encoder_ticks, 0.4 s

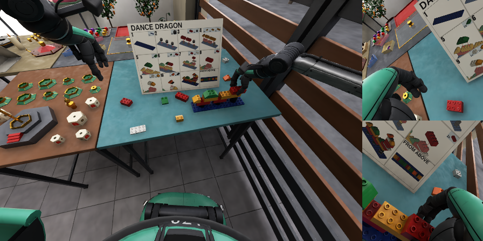R joints 85 59 -79 101 62 -56 33, 600 -219 857, 1 0 -100, 97 25 1, 25, tips 15 25 124, 24 65 126, 7 65 125, -10 43 56, -22 42 51. L joints 106 73 -79 121 66 -86 62, 511 287 1000, 0 0 -100, -96 -27 0, 60, tips 15 -9 125, 23 -84 126, 6 -84 125, -10 -41 66, -22 -39 60. Torso joints 190. Base. Head 3 44. Camera 160 5 1225, 57 4 -82, 5 -100 -1
3017,2714,1150,3193,2757,1410,2419,25,15,25,124,24,65,126,7,65,125,-10,43,56,-22,42,51,3254,2880,1148,3421,2804,1071,2754,60,15,-9,125,23,-84,126,6,-84,125,-10,-41,66,-22,-39,60,190,0,0,2048,2082,2549

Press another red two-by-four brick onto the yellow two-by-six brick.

3023,2715,1156,3196,2766,1395,2416,30,15,22,124,24,68,126,7,67,125,-10,44,55,-21,42,51,3256,2881,1149,3422,2805,1070,2754,60,15,-10,125,23,-84,126,6,-84,125,-10,-41,66,-21,-39,60,190,0,0,2048,2082,2548
